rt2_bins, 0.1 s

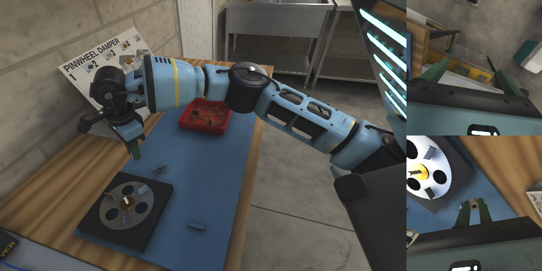R 667 -324 83, 0 1 -100, 75 -66 -1, 20. L 422 192 167, 0 0 -100, 0 100 0, 110. Base. Camera 414 64 510, 10 -74 -67, -99 -10 -4

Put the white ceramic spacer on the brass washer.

0 125 143 135 128 128 128 254 128 128 128 128 128 128 0 128 128 128
